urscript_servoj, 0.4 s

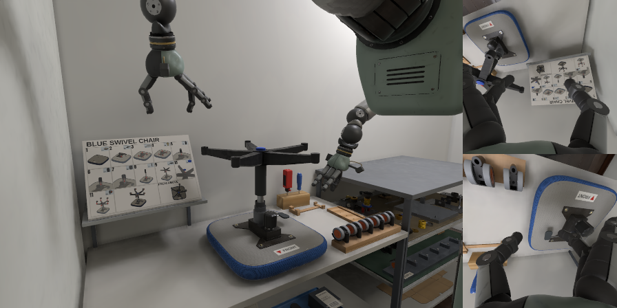R joints 75 78 -121 127 -31 -26 33, 355 -293 250, 25 21 -95, 2 97 22, 60, tips 0 -39 145, 23 101 130, 0 38 146, -23 96 135. L joints 136 66 -124 112 -69 17 11, 537 323 581, 28 -23 -93, 60 80 -2, 86, tips 0 52 145, 23 -103 129, 0 -51 147, -23 -103 129. Torso joints 846. Base. Camera -57 690 568, 69 -70 -17, -71 -70 -2
servoj([1.3075, 1.3695, -2.1100, 2.2204, -0.5398, -0.4612, 0.5680]) # right
rq_move(134) # right
set_thumb([0.000, -0.039, 0.145]) # right
set_index([0.023, 0.101, 0.130]) # right
set_middle([0.000, 0.038, 0.146]) # right
set_ring([-0.023, 0.096, 0.135]) # right
servoj([2.3706, 1.1439, -2.1655, 1.9559, -1.2057, 0.3040, 0.1919]) # left
rq_move(82) # left
set_thumb([0.000, 0.052, 0.145]) # left
set_index([0.023, -0.103, 0.129]) # left
set_middle([0.000, -0.051, 0.147]) # left
set_ring([-0.023, -0.103, 0.129]) # left
set_torso([0.846])
set_base([0.000, 0.000, 0.0000])

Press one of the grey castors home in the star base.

servoj([1.0100, 1.1706, -2.2185, 2.0973, -0.1085, -0.8306, 0.5534]) # right
rq_move(135) # right
set_index([0.023, 0.103, 0.129]) # right
set_middle([0.000, 0.039, 0.146]) # right
set_ring([-0.023, 0.100, 0.131]) # right
servoj([2.3724, 1.1443, -2.1648, 1.9567, -1.2074, 0.3050, 0.1922]) # left
rq_move(83) # left
set_torso([0.845])
